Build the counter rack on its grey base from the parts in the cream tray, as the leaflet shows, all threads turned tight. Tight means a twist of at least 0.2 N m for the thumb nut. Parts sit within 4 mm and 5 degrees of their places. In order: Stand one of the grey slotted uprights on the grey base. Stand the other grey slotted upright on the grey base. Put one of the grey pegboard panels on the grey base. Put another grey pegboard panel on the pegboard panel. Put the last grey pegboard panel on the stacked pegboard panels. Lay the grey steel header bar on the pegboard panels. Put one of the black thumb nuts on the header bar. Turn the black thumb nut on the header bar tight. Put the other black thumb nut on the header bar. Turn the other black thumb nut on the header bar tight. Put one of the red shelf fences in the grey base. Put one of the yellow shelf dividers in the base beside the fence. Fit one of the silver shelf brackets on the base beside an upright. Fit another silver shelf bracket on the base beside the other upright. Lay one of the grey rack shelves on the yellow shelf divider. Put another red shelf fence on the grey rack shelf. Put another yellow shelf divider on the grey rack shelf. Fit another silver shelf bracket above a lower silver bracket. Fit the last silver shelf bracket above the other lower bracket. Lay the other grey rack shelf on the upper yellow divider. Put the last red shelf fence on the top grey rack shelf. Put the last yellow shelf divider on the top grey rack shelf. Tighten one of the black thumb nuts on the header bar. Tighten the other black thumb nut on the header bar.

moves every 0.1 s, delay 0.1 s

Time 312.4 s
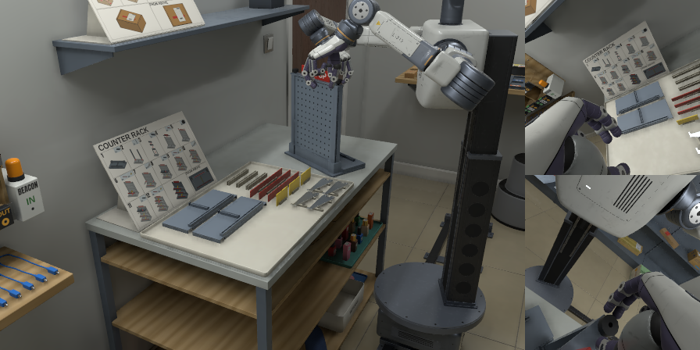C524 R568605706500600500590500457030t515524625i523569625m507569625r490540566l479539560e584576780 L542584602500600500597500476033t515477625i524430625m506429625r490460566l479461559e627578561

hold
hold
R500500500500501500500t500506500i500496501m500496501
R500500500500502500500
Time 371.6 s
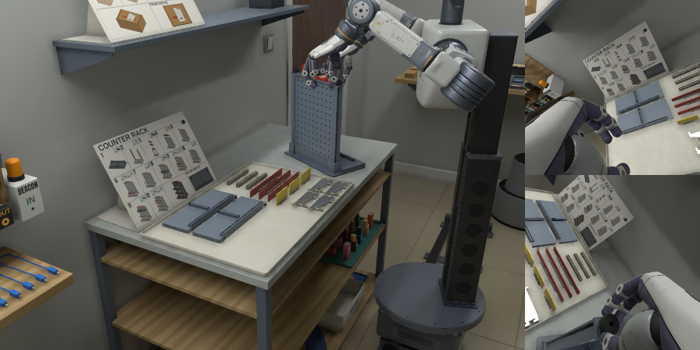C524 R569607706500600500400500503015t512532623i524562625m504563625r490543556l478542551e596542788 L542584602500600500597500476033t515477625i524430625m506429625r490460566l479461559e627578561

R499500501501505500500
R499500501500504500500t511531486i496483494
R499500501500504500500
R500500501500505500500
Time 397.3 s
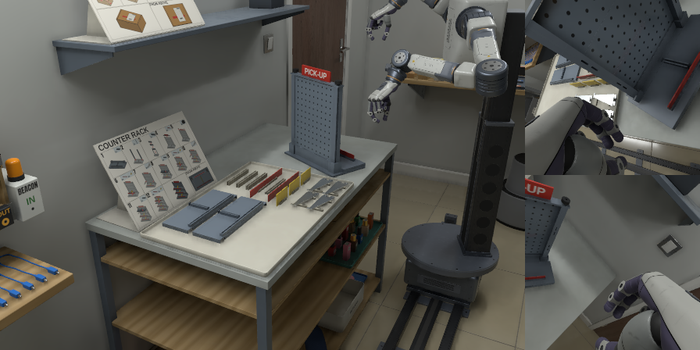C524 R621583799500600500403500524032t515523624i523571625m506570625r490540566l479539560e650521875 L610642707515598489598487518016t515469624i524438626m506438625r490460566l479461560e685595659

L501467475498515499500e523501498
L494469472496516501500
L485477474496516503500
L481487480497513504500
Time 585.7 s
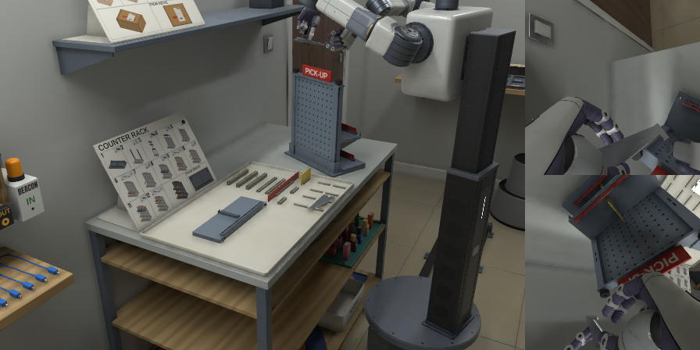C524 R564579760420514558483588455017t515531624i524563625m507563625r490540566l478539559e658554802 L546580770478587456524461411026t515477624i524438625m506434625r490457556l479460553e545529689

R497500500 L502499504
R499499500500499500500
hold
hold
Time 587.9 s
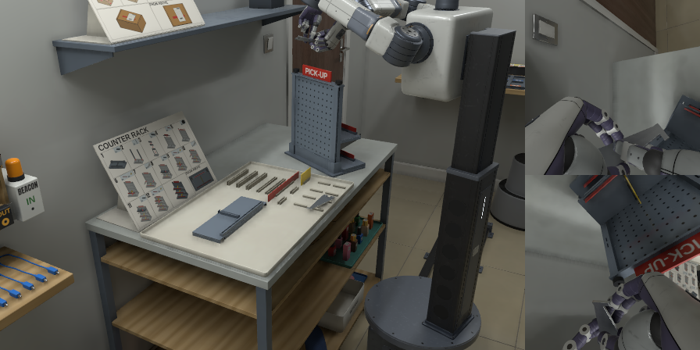C524 R552581769419514557483588455015t515532624i524562625m507562625r490540566l478539559e655556801 L546579771478587456525462411026t515477624i524438625m506434625r490457556l479460553e546529690

Rt500504500i500497500m500495500
Rt500504500i500497500m500495500
Rt500504500i500497500m500495500
Rt500504500i500496500m500499499
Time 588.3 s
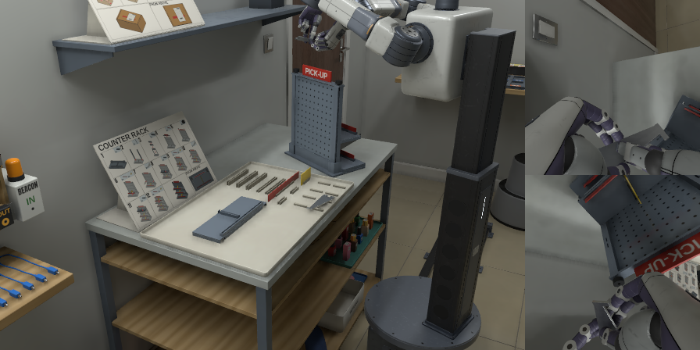C524 R552581769419514557483588455004t515538624i524558625m507555626r490540566l478539559e655556801 L546579771478587456525462411026t515477624i524438625m506434625r490457556l479460553e546529690

Rt500499500m500500499
Rt500499500i500496501
Ri500496500
Rt500502500i500499500
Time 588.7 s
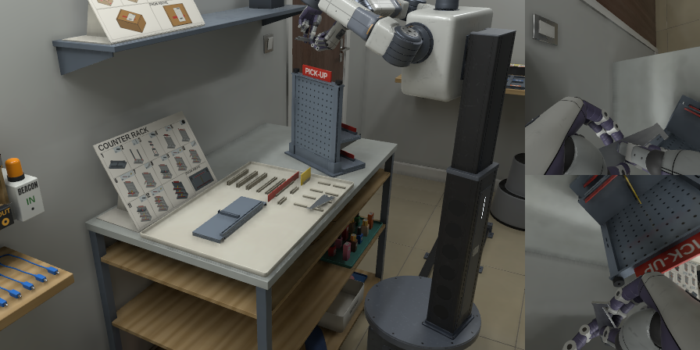C524 R552581769419514557483588455002t515538625i524555626m507555625r490540566l478539559e655556801 L546579771478587456525462411026t515477624i524438625m506434625r490457556l479460553e546529690

Rt501515495i498495497m499494497r500500499l501500499
Rt503527488i497489494m499488494r500500497l501500497
Rt504533482i496484491m498484491
Rt504531483r500500497l501500497
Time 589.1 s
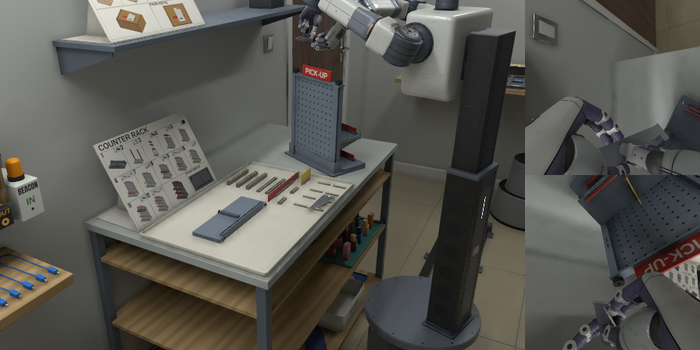C524 R552581769419514557483588455000t515541624i523554625m507554625r490540565l479539558e655556801 L546579771478587456525462411026t515477624i524438625m506434625r490457556l479460553e546529690

Rr500500497
Rt504530484i498483493l500500498
R500500500r500500497l500500498
hold
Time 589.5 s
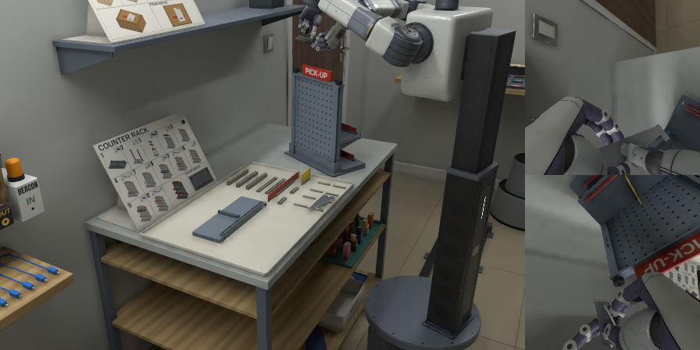C524 R552581769419514557483588455000t515542624i520553624m509554624r490540561l479539555e655556801 L547579771478587456525462411026t515477624i524438625m506434625r490457556l479460553e546529690

Rt505532483i502484492r500501497l500501498 L500500500t501490498i499505499m500504499l500501501
Lt500497500i500502500m500501500
Lt500501500i500499500m500499500l500499500
Rr499501499l500501498 L500500500t500503500i500497500m500497500l500499499
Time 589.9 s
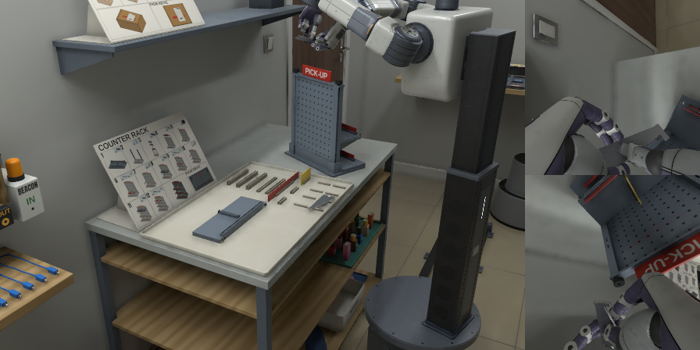C524 R551581769419514557483588455000t514541624i517552624m507552624r490540558l479540553e655556801 L546579771478587456526462411027t515478624i524438625m506434625r490457556l479461553e546529690

R500500500 Lt500504500i500495500m500495500
Lt500507500i500488500m500492500r500502503l501501502
Rt504532483m497486492r500502499 Lt500504500r500504505l501501504
Lt501500500r500501505
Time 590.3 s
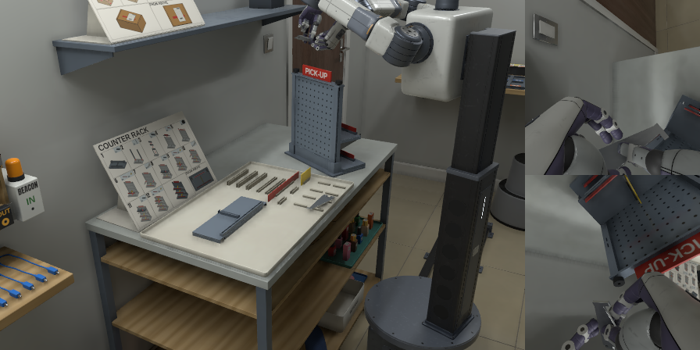C524 R551581769419514557483588455000t514541624i518552624m508552624r490541557l478541551e655556801 L546579771478587456525462411038t515483625i524432626m506428625r490457556l478460553e546529690

Lt500498500r500501503
Lt500498500r500500502l500500502
Lr500500502
Lr500500502l500500502
L501499501r500500502
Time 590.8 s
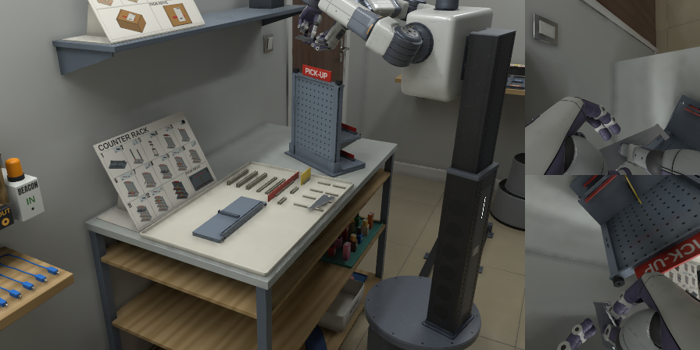C524 R551581769419514557483588455000t514541624i518552624m507552624r490543556l478541551e655556801 L546579771478587456525462411043t515483625i524425625m506425625r490459562l479461558e546529690

L501498501r500500502l500500501
L501495502r500500502
L502489505r500500502e508493505
Rt503532483i502483492m498485491 L505482509i499500500
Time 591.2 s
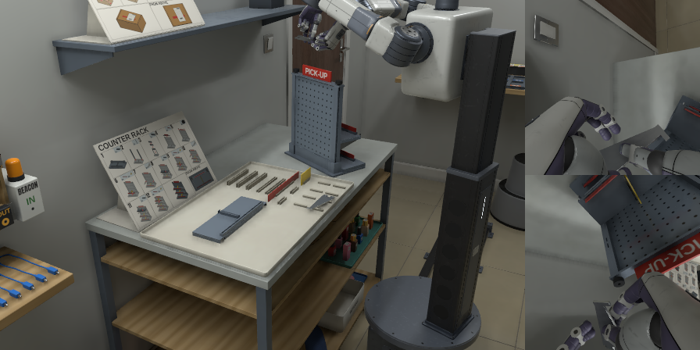C524 R551581769419514557483588455000t514541624i518552624m507552624r490543556l478541551e655556801 L547577772478587456525462411043t515482625i524425625m506425625r490460565l478461559e547528691

L506478511
L506479511
Ri501485492m500486492 L504487507
hold
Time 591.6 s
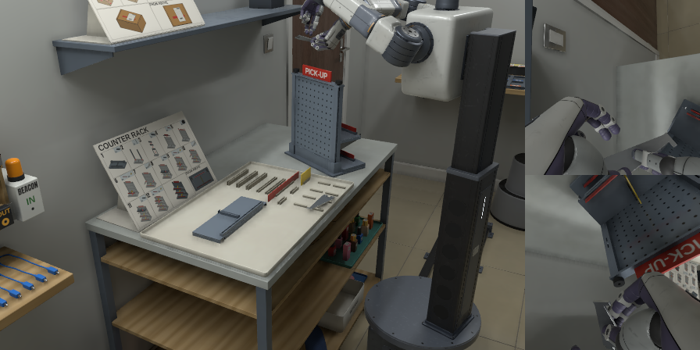C524 R552581769419514557483588455000t513541624i522553625m505553624r490543556l478541551e655556801 L549569776478587456526462411043t515482625i523425625m506425625r490460566l478461559e552526695

Ri499489495 L500500500
Ri497499500m500484491
hold
Ri498496498m500483490l501498503
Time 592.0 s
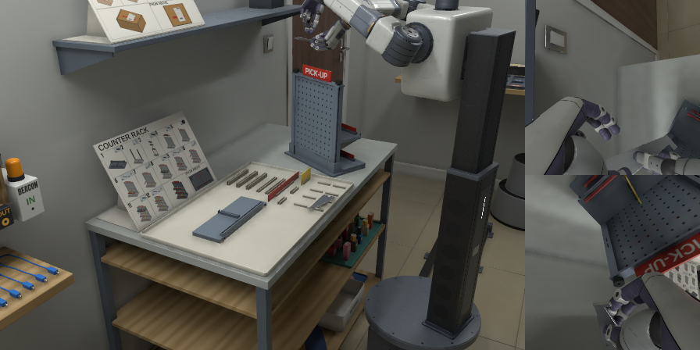C524 R551581769419514557483588455000t512542623i525554625m505554625r490543556l478541551e655556801 L549569776478587456525462411043t515482625i523425625m506425625r490460566l478461559e552526695

Rt504529485i497491497
Rl502498503
Rl502498502
hold
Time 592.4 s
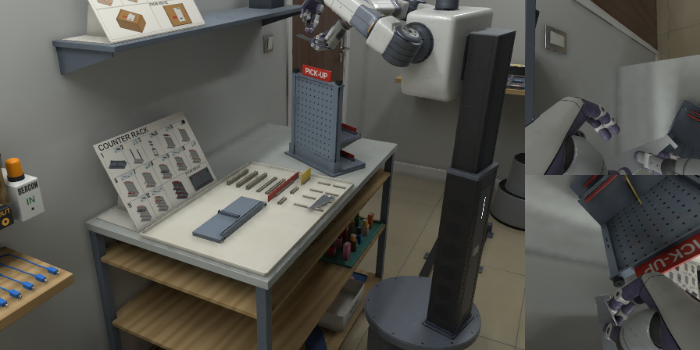C524 R552581769419514557483588455000t513543623i525556626m505554625r490543556l479539554e655556801 L549569776478587456525462411043t515482625i523425625m506425625r490460566l478461559e552526695

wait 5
B501497504
B503489516
L500500501 B506478532
B508468548
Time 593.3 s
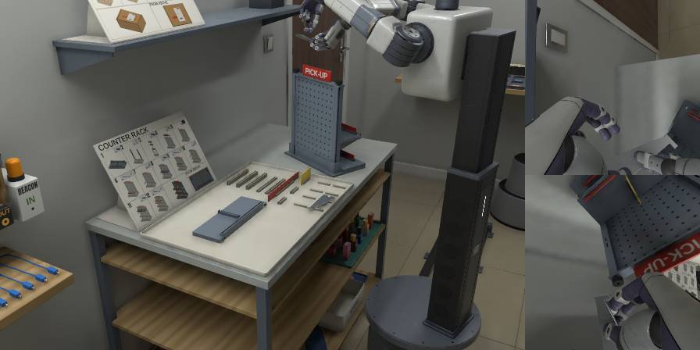C524 R550581768418514556484588455000t513543623i525556626m505554625r490543556l480538554e653556803 L548569775479587456527462412043t515482625i523425625m506425625r490460566l478461559e552526695

B509459560
B508454567
B506452570
B504454567
